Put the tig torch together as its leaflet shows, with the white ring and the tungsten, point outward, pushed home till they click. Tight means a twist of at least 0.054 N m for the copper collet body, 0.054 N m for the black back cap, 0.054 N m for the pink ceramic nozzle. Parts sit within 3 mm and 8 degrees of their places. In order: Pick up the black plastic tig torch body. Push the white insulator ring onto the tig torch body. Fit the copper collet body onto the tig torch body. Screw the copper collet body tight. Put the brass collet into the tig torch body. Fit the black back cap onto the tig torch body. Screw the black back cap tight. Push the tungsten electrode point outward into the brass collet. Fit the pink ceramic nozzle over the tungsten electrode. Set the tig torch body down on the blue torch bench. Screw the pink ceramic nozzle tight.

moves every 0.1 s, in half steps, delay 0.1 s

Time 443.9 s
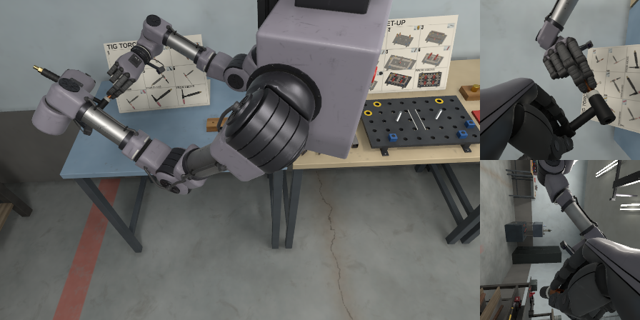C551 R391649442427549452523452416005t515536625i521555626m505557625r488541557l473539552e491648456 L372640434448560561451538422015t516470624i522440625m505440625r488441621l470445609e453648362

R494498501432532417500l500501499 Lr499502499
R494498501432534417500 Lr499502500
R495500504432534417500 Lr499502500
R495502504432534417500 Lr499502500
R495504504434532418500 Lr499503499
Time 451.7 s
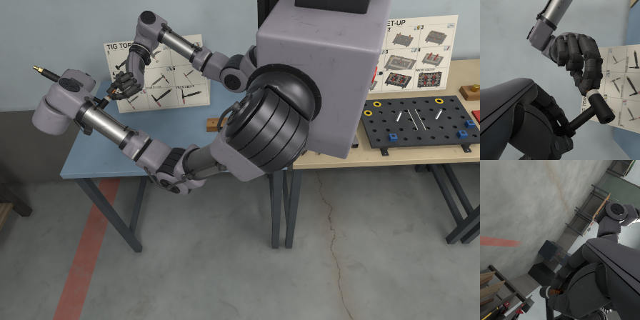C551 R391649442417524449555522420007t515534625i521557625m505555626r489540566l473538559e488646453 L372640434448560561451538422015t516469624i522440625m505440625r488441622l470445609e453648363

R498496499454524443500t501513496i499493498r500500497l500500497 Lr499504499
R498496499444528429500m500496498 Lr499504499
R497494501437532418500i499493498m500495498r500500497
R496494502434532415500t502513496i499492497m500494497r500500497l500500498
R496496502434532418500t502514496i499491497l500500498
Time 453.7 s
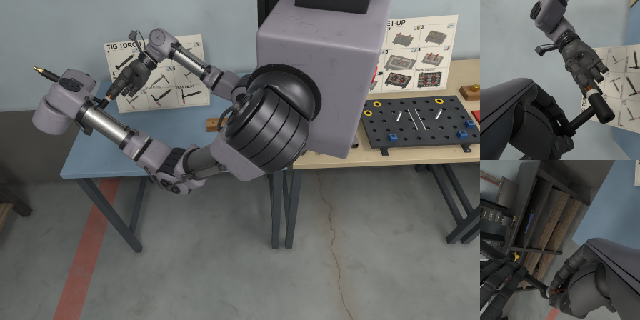C551 R390649442459504409438572531004t515537625i521556626m505556625r488542556l472540551e495655440 L372640434448560561451538421015t516469624i522440625m505440625r488441622l470445609e454648363

R504504498437532418500 Lt504461481r499505498
R504502498436532415500 Lr499505498
R505500496437530418500 Lr499504499
R504498498440528424500
R504498498448524434500 Lr499504498
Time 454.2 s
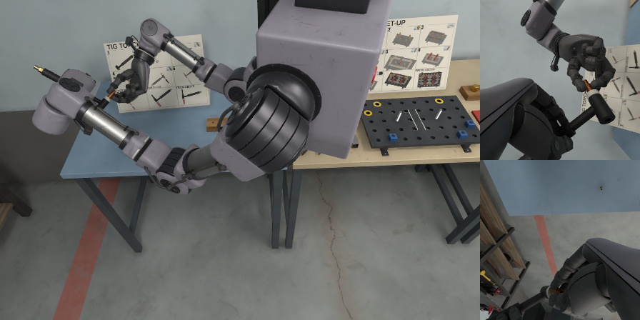C551 R390649442432496427513598482004t515537625i521556626m505556625r488542556l472540551e490651443 L372640434448560561451538421015t515469624i522440625m505440625r488441622l470445609e454648363

R503498499461518450500 Lr499505498
R503498499475512469500 Lr499505498
R500500500487506487500 Lr499504499
Rt502513496i499493497m500495498r500501500 Lr499504499
Rt502511497i500494498m500496499 Lr499504499
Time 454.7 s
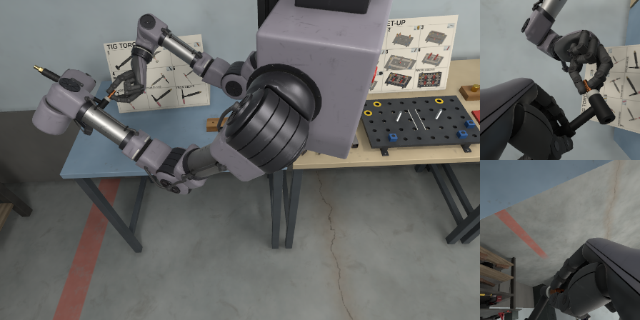C551 R390649442423502437539580455004t514537625i521556626m505556625r488542556l472540551e488648448 L372640434448560561451538422015t515469624i522440625m505440625r488441622l470445609e454648363

Lr499504498
R502500501503498502500t501505498i500497499m500498499 Lr499504498
R500500500506498506500t500500499i500499500m500500499r500499500 Lr499504499
R499500502508496513500t500499500i500500499 Lr499503499
R499500502514492519500i500501500m500501500 Lr499503499
R499500502523488530500t501500500m500502500 Lr499504499
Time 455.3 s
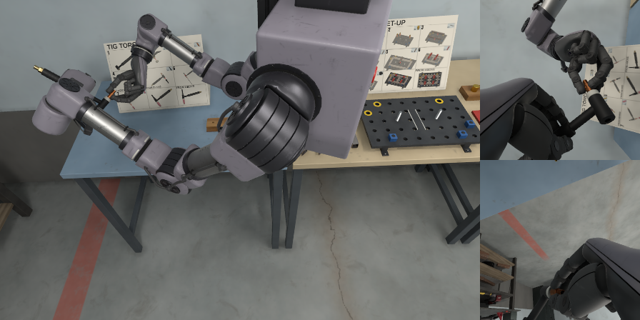C551 R390649442424501435536584459007t514535625i521557626m505557625r488542556l472540551e488648447 L372640434448560561451538422015t515469624i522440625m505440625r488441622l470445609e453648363

R497500501533484544500t500499500i500501500m500502500 Lr499504499
R496500502545478559500t500496499i500505499m500506500 Lr499504499
R495500504557472574500t500495499i501507499r500499505l500499504 Lr499504499
R495498504563470582500t500497500i500505500 Lr499504499
R494498501565468586500t500499500i500502500m500501500r500499505l500499504 Lr499504498
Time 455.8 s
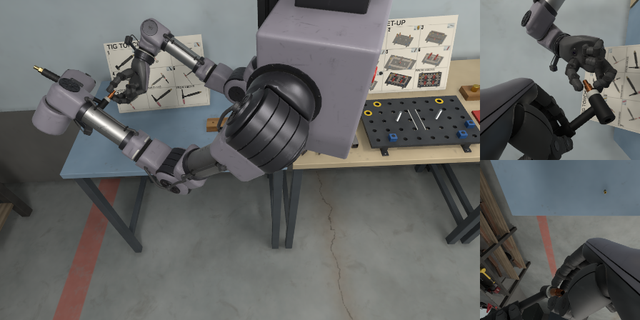C551 R390649442439495421496600497016t515531624i522562625m505562625r488542557l472540551e491651443 L372640434448560561451538422015t515469624i522440625m505440625r488441622l470445609e453648362

R494496501565468583500i500499500r500499505l500499504 Lr499505498
R496494502566468585500r500499505l500499504 Lr499504499
R496494502565468583500l500499504 Lr499503499
R497496501563468582500l500499502 Lr499504499
R498494499563468582500r500500501
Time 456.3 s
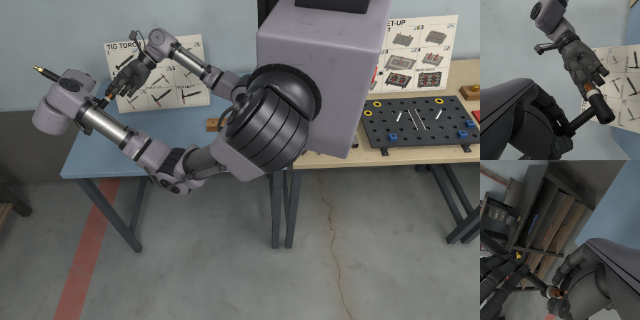C551 R390649442466513407422552536018t515530624i522563625m505563625r489540565l473538558e496655441 L372640434448560561451538422015t515469624i522440625m505440625r488441622l470445609e453648363

R499494497564468585500
R501494498564468585500
R501494498563470582500 Lr499504498
R502496497565468583500 Lr499504498
R505496496566468585500 Lr499504499
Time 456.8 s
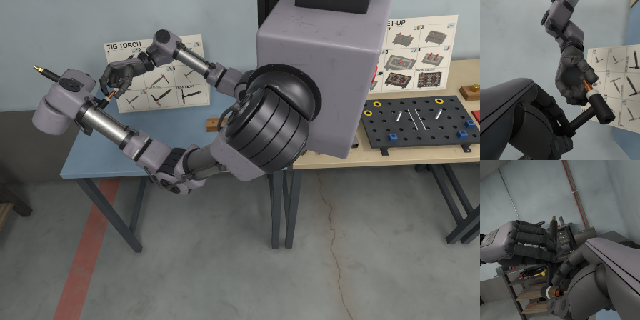C551 R390648442471545416408462511018t515530624i522563625m505563625r489540566l473538559e498656447 L372640434448560561451538422015t515469624i522440625m505440625r488441622l470445609e453648363

R505498496565468583500 Lt505461481r499503499
R504500498565466583500 Lr499503499
R504500498566466585500 Lr499504499
R505500496565466583500 Lr499504499
R507504497564466581500 Lr499504499
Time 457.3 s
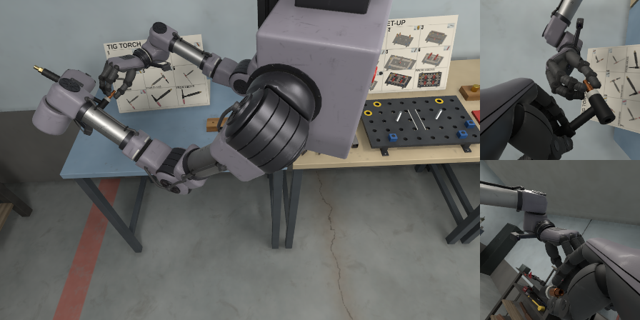C551 R390648441448560439468421448018t515530624i522563625m505563625r489540566l473538559e494651455 L372640434448560561451538422015t515469624i522440625m505440625r488441621l470445609e454648363

R506506499566466585500 Lr499504499
R503504499565466583500 Lr499504499
R503506499564468581500 Lr499504498
R503506499564468581500 Lr499505498
R502506501560470576500 Lr499504499
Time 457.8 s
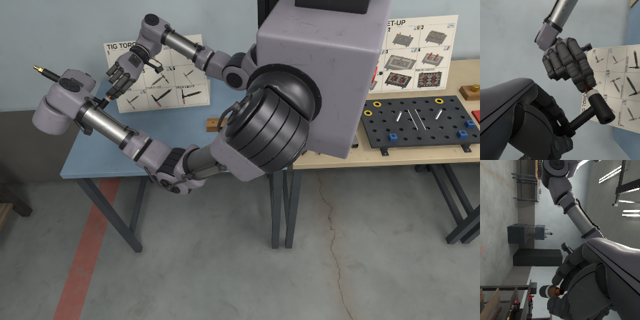C551 R390649442422541452539471412018t515530624i522563625m505563625r489540566l473538559e489646456 L372640434448560561451538422015t515469624i522440625m505440625r488441622l470445609e454648363

R499504502550474562500 Lr499503499
R499502502541480551500 Lr499504499
R499502502527488532500
R500502500511496512500
hold
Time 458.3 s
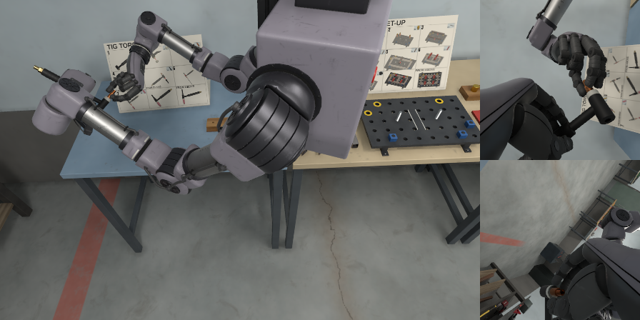C551 R390649442417519448555534424018t515530624i522563625m505563625r489540566l473538559e488646453 L372640434448560561451538422015t515469624i522440625m505440625r488441622l470445609e453648363

hold
Rt500501500i500499500m500499500
Rt500504500i500496500m500496500 Lr499504498
R501498498498500496500 Lr499504498
R501498498494502491500t500504500i500496500m500496500 Lr499504499
R498498499488506485500t500504500i500496500m500496500 Lr499503499
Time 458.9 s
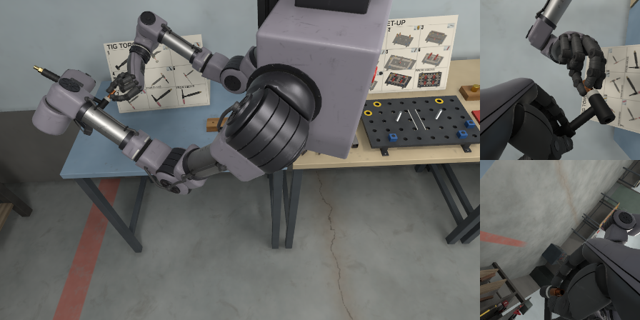C551 R390649442417519448555535425012t515533624i522560625m505560625r489540566l473538559e488646453 L372640434448560561451538422015t515469624i522440625m505440625r488441621l470445609e453648363

R498498499482510476500t500504500i500496500m500496500 Lr499503499
R500496500472514462500t500499500i500501500m500495500 Lr499504499
R500496500461520450500i500501500m500495500 Lr499504499
R497494501449526435500t501504499i500497499m500499499 Lt506462481r499504499
R498494499438532423500t501511497i499494498m500499498r500500498l500500499 Lr499504499
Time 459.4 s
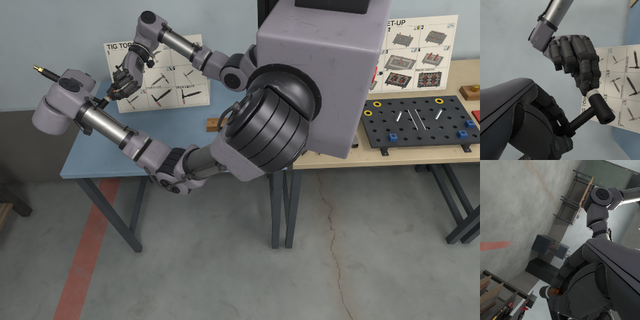C551 R390649441418532452551501414008t514534625i521559626m505554626r489540566l473538559e488646455 L372640434448560561451538422015t515469624i522440625m505440625r488441622l470445609e453648362

R497494501436532419500t502515496i499492498m500497498r500500497l500500497 Lr499504499
R497496501434532418500t502514496i499492498m500496498 Lr499504499
R493498503434534415500t503512496i499492497r500500497 Lr499504498
R494498501437534418500r500500497l500500498 Lr499504498
R496498502436534419500l500500498 Lr499504499
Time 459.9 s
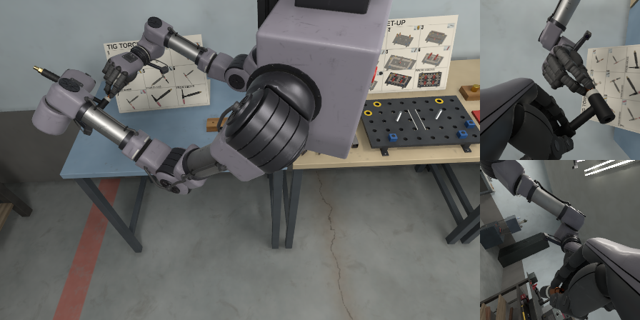C551 R390648441440558445494429430004t514537624i521557626m505554624r489540563l473538556e491648457 L372640434448560561451538422015t516470624i522440625m505440625r488441622l470445609e453648362

R495500504434534418500t503512496r500500497l500500498 Lt505461481r499503499
R495502504435534417500l500501498
R495502504434534415500 Lr499503499
R496504502435534417500r500501498l500501498
R496504502435534417500
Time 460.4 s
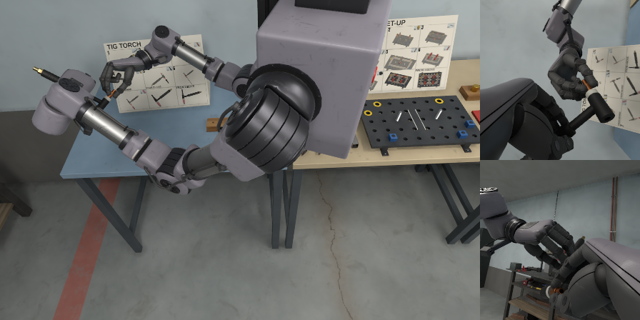C551 R390648442466554423422438491003t514537624i521557625m505553624r489540559l473538553e497654451 L372640434448560561451538422015t516469624i522440625m505440625r488441621l470445609e453648362

R497504501435534417500
R499506502435534417500r500501499l500501499
R500506500437532418500
R500506500435532414500
R501506498435532414500r500501499l500501499
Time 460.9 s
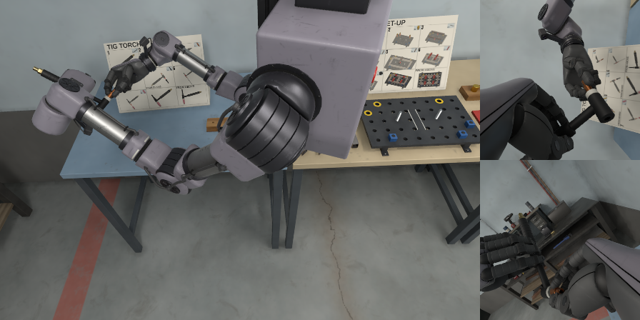C551 R390649442470523408408520535003t514536624i521557625m505553624r488542557l472540552e498656442 L372640434448560561451538421015t516469624i522440625m505440625r488441621l470445609e453648363

R503506499436532415500
R504504498436532415500
R502502497437530418500
R503502495435530417500
R505500496435532417500 Lt504461481r499504499
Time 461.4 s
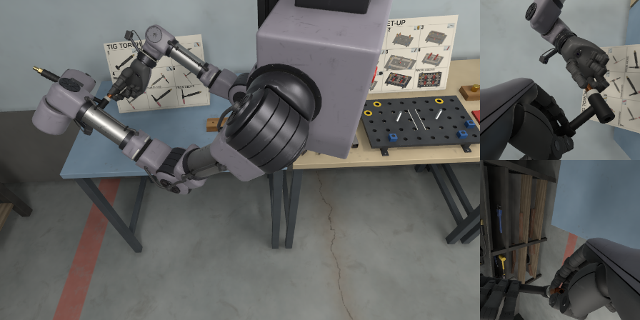C551 R390649442448497414467593517003t514537624i521557625m505553624r488543556l472540551e493653441 L372640434448560561451538421015t516470624i522440625m505440625r488441622l470445609e454648363

R505500496441528423500 Lr499504499
R505500496445526428500
R504498498455520441500
R504498498467514456500
R503498499482506476500
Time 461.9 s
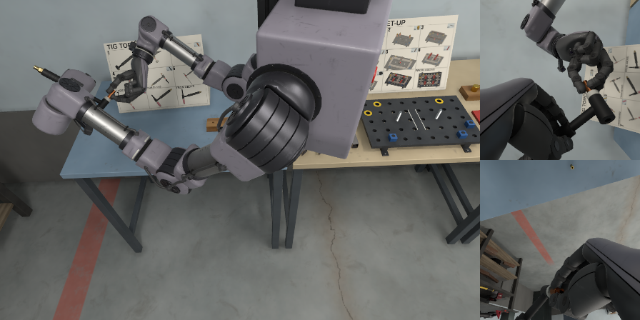C551 R390649442425500434531588463004t514537624i521557625m505553624r488543556l472540551e489649446 L372640434448560561451538421015t515469624i522440625m505440625r488441622l470445609e454648363

Lr499505498
R500500500500500500500 Lr499505498
Lr499504498
Lr499504499
Rt502510497i500494498m500498499 Lr499504499
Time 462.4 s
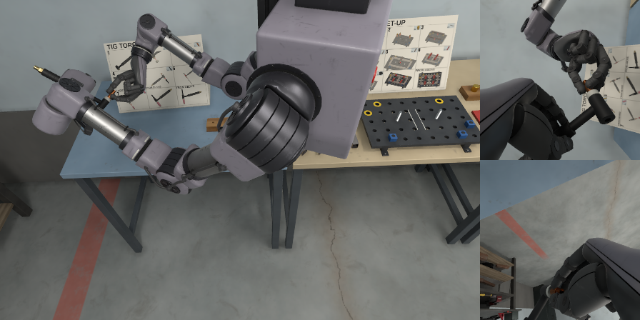C551 R390649441423502437539581456004t514537624i521557625m505553624r488543556l472540551e488648447 L372640434448560561451538422015t515469624i522440625m505440625r488441621l470445609e454648363

R499500502502498504500t501503499i500498500m500499500 Lr499504499
R499500502506496509500t500499500i500501500m500501500 Lr499504498
R499500502512494515500 Lr499504498
R500502500518492524500t500499500i500501500m500501500 Lr499504499
R499502502528486538500i500501500m500501500 Lr499503499
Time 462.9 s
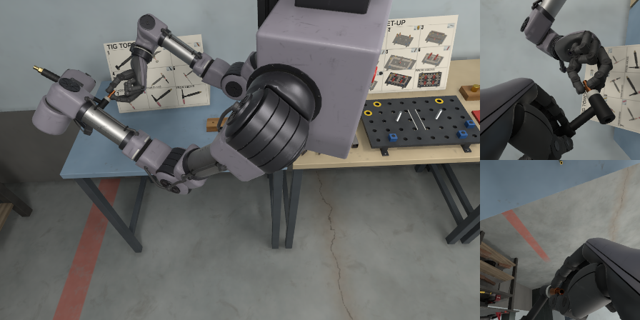C551 R390649442425500434533587463007t514535624i521558625m505555624r488543556l472540551e488648447 L372640434448560561451538422015t515469624i522440625m505440625r488441621l470445609e453648363

R496500502539480550500t500498500i500503500m500504500
R495500504551474565500t500496500i500504500m500505500 Lr499504499
R495498504561470578500i500504500m500505500 Lr499503499
R494498501563470582500t500498500i500502500m500504500r500499502l500499501 Lr499504499
R494496501565468583500m500503501r500499505l500499504
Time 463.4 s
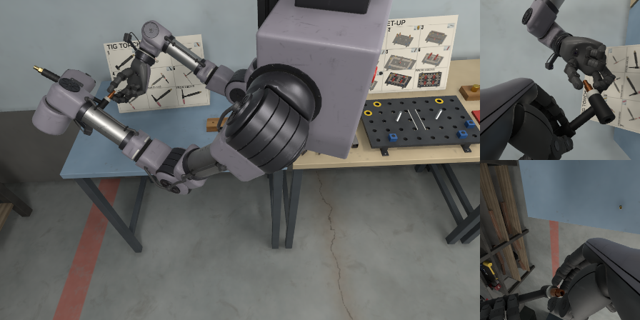C551 R390649442445496417479597510016t514531624i522563625m505560624r488543556l472540551e491651442 L372640434448560561451538422015t515469624i522440625m505440625r488441622l470445609e453648363

R496496502565468583500t501500500r500499505l500499504
R496494502565468583500r500499506l500499505
R497494501565468583500r500499505l500499504
R497494501564468585500r500499504l500499504
R498494499562468584500l500499503
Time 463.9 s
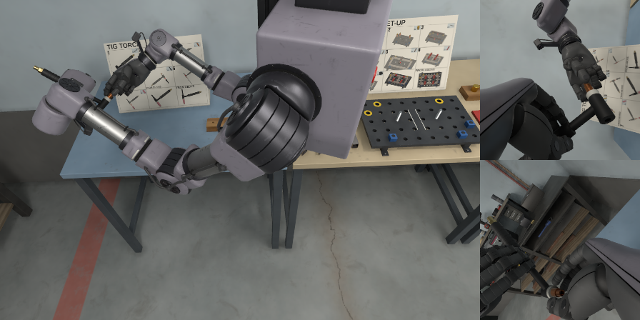C551 R390648442469520407413534536017t515530624i522563625m505562625r489541564l473539557e496655441 L372640434448560561451538422015t515469624i522440625m505440625r488441622l470445609e453648363

R499494497565468583500
R502494497565468583500r500500501
R502496497563468582500
R504496498563468582500
R504498498566466585500
